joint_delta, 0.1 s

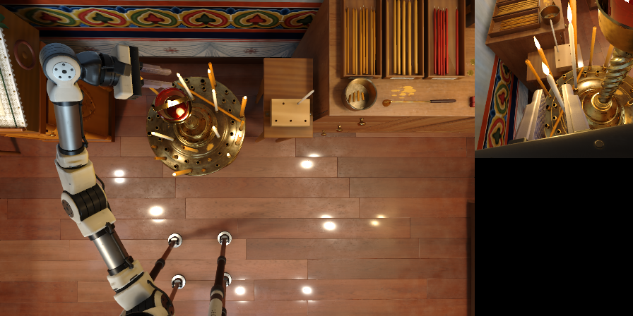R joints -30 89 46 59 71 98 50, 868 -81 476, 3 -78 -63, -100 -4 -1, 22. Torso joints 664. Base. Camera 658 -238 1173, 1 -2 -100, -4 -100 2

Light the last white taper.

R502509501489501501493500 B500500500
